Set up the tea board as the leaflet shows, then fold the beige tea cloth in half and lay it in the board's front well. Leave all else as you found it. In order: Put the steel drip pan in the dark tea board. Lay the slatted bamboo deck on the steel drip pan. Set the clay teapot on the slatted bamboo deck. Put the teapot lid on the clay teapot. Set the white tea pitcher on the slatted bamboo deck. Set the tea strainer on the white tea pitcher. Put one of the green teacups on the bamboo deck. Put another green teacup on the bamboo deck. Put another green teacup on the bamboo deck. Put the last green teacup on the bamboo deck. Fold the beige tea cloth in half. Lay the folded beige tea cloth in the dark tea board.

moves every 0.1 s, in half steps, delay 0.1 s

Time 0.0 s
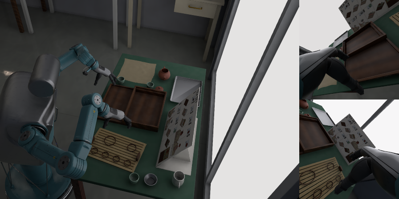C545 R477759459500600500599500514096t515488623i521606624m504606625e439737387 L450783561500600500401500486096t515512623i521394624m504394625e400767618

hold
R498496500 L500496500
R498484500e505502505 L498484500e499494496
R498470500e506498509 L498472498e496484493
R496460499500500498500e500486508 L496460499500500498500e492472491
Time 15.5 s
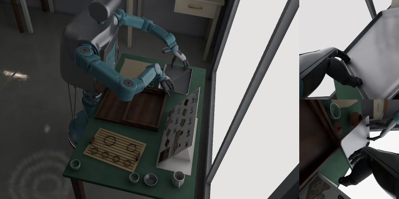C545 R548789554549576457539525589060t516510625i521586626m503584625e482731489 L568793624500600500406500534074t522495625i522407626m509407625e509754696

R415504426i499480498e429496435 L421500463
R422504418i499479497m502489498e419492435 L428500456
R428506409e409486435 L434502448504494499500
R435506401494504501500 L441500441
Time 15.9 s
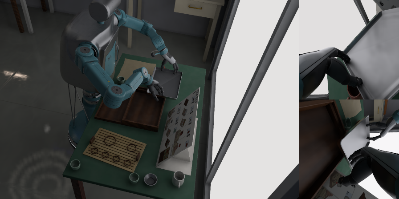C545 R529790539549576457539525589060t516510625i521586625m504584625e465730476 L548793610500600500406500533074t522495625i522407626m509407625e510760689

R440504396i499479497 L446500436
R444504395 L449500433504494499500
R444504395496504503500i499478498 L451502431e511518416
R441506394 L449502431e507514415
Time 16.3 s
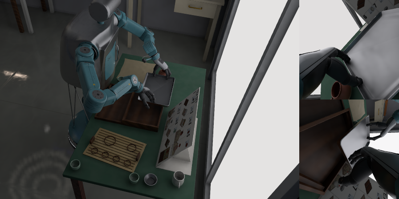C545 R518790524549576457538525589060t516510625i521585625m504584625e442726467 L537793595500600500406500533074t523495625i522407626m509407625e512765671

R442508398 L450506435504494499500e499516416
R446524409494504501500i499477497 L454522444e489520429
R455542421 L460540457e483522448
R470546443 L478544480
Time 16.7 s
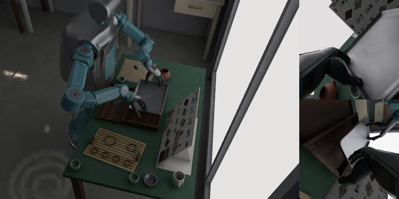C545 R507793508550576458538525589060t516510625i521585625m505584625e421724465 L525796579500600500406500533074t523495625i522407626m509407625e510770655

R484540462m500490498 L494540499504494499500
R494526473 L504526511
L507510515
Ri500477497
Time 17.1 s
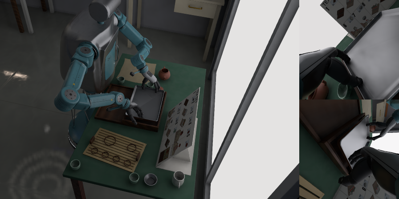C545 R504799504550576458538525589060t516510625i521585625m504584625e420724465 L522802575500600500405500532074t523495625i522407626m509407625e508772654

hold
L510504516
R499510478492506502500 L511512516502496498500
R499516478492506500500m500491499 L515522513
R498526478492506500500i499476497 L513532514502496498500
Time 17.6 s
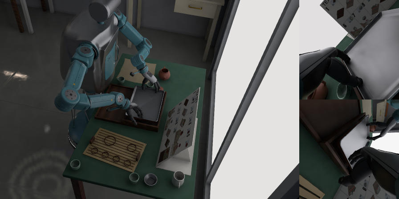C545 R504800504549575457539526589060t516510625i522585625m504584625e421725465 L522803575500600499406500533074t523495625i522407626m509407625e508772655

R498534480 L510536516
R498534480 L510534518
R498532478 L510530516
R498526478m500492499 L510526516
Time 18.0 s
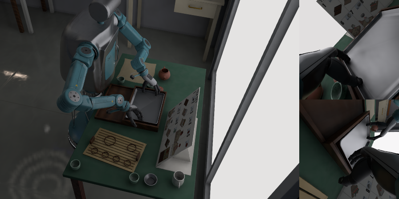C545 R504806504550575456539526588059t516510625i521585625m504583625e424727465 L522810575500600498406501533074t523495625i522407626m509407625e506774656

R498520478 L510520516
L510512516
hold
Rm500493499
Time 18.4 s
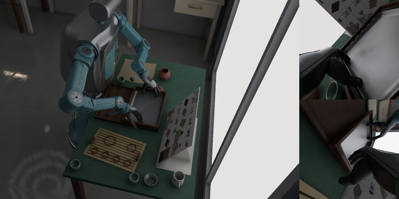C545 R504809504550575456539526588059t516510625i521585625m504583625e424727465 L522813575500600498406501533074t523495625i522407626m509407625e505775657

hold
R500504480 L509504514m496499500
R502504489m501493499 L507504505t492506500i499499500m496498500
R504504501i499476497m501494499 L503504493t492508500i499497500m496496500e503496485
R504502511 L501502484t493509500i499495500m496495500
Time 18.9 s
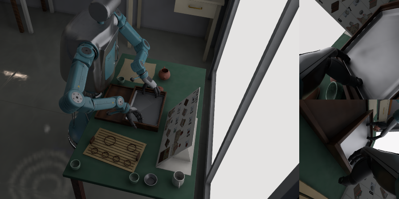C545 R504809505549574455540527588054t516510625i521579625m505578624e426728465 L523813573501600499405501532078t520499625i521405626m508406625e505775655

R506498519i499483497m500502500 L498500478t495507499m496495500
R506492517i500489498m499506501 L496494478t496504499m497496500
R502484512i500497500m499506501 L497484484t499501499
R501468506i500504501 L498468492t500497501i500501500m500501500
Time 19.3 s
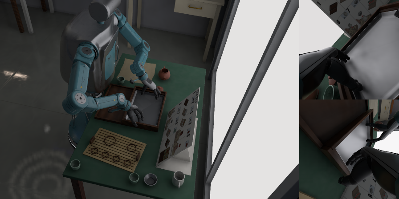C545 R505807509548574453541528587049t516510625i520565624m504583625e429729466 L522811569501600500405501531089t515505624i521402626m503401625e505774650

R502456500501500504500i501514502m500502500 L495454495500504500500t501491502i500505501m500504500
R500460492513500516500i501517501 L488448492500516500500t501500500i500500499m501501500
R501472487526502525500i501514501 L483448489500530500500t500503499
R503478485533504532500 L479456486500540500500e526474509
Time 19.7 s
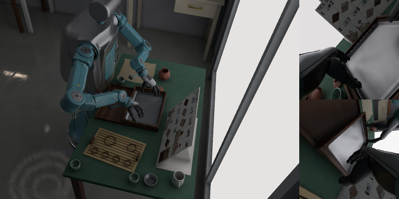C545 R505800507537585462538523590059t516510625i521583625m504584625e425725465 L519800567501600500411501545086t515504625i521403625m504402625e508771649

R503484487536502535500 L474468483500548500500m500499500
R503486487536502535500 L470478482500550502500
R503488487536502537500 L463484477500554502500
R501490487536502535500 L458488474500560500500
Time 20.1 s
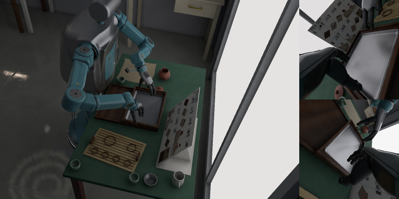C545 R504797505512598487535508593060t516510625i521584626m504584625e429723465 L512795563501600500435501576088t515505624i521402625m504402625e513766651

R501492487530502528500 L453494471500562500500
R500494490521502520500e523496501 L451496469500562502500
R499496496510502510500 L448498468500562502500
L448498466498562502500
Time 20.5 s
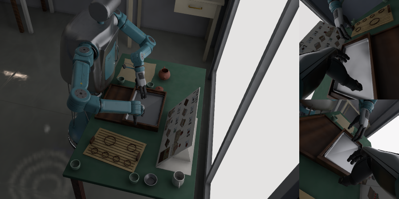C545 R504796504500600500536500593060t516510625i521584626m504584625e433723465 L501795556501600500477500597088t515505624i521402625m504402625e515763649

R500502500500500502500 L446500464498562502500
R500502500 L446498466500560500500
L444498467500558500500e506476458
L446498466500552502500e503478454
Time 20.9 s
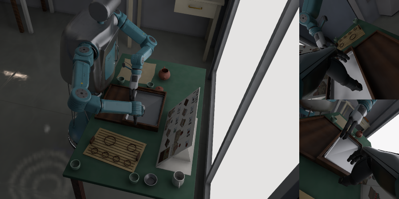C545 R504796504500600500536500593060t516510625i521584626m504584625e434723465 L490794550501600500516500599088t515505624i521402625m504402625e516758641

L457500472500538502500
L470500482500526500500
L486498491
L495500497
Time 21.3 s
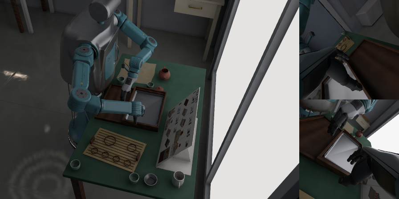C545 R504796504500600500536500593060t516510625i521584626m504584625e434723465 L484794546501600500536500593088t515505624i521402625m504402625e516756635

hold
L500500500
hold
B499495500
B496486501
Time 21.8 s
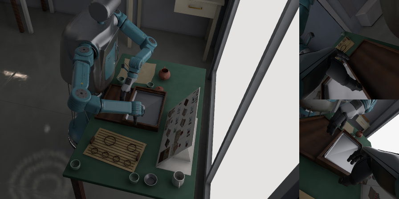C545 R504796504500600500536500593060t516510625i521584626m504584625e433723465 L483794545500600500536500593088t515505624i521402625m504402625e515756634

L500500498500502500500 B492475501
B488465501
L498500498500500500500 B486457502
B484450503
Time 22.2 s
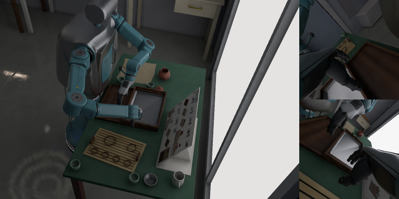C545 R496796490500600500536500593060t516510625i521584626m504584625e426723452 L476794532500600500536500593088t515505624i521402625m504402625e507757622

B482444503
B481441502
L500500498 B480439502
B480439503
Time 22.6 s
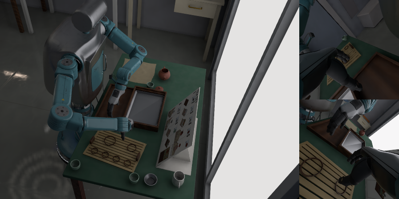C545 R485796470500600500535500594060t516510625i521584626m504584625e413723428 L464794512500600500536500593088t515505624i521402625m504402625e493757598

B481441503
B482444503
B484449503
B486455502
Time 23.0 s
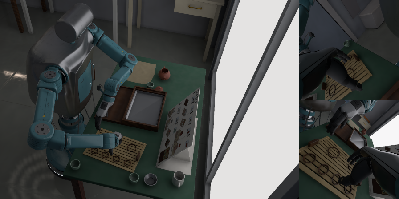C545 R472796447500600500534500594060t516510625i521584626m504584625e401723405 L451794488500600500535500594088t515505624i521402625m504402625e479757576

B488463501
B491472501
B494482501
hold
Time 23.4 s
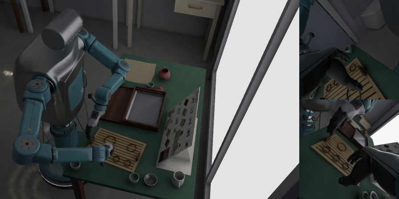C545 R464796432500600500534500594060t516510625i521584626m504584625e395723392 L443794474500600500534500594088t515505624i521402625m504402625e473757564

hold
hold
hold
hold
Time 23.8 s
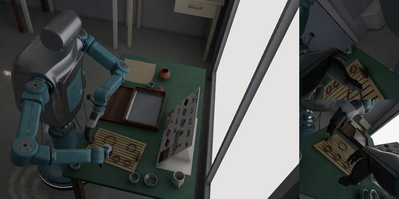C545 R464796433500600500534500594060t516510625i521584626m504584625e395723393 L443794474500600500534500594088t515505624i521402625m504402625e473757564

hold
hold
R516504507 L498512500t500496500i500506500m500504500
R535508513 L496524503t500490500i500512500m500510500
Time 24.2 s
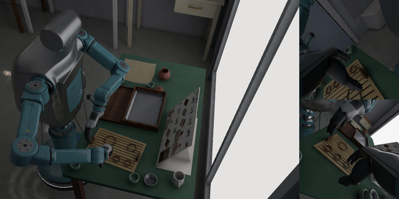C545 R465796433500600500534500594060t516510625i521584626m504584625e396724393 L442795474500600500534500594086t515504624i521403625m504402625e472757564

R560510522 L497536505t500488500i500512500m500512500
R578512531 L496542503t500490500i500506500m500506500
R587516533 L496534503t500496500i500503500m500505500
R588518533500502500500 L498524502t500498500i500504500m500502500
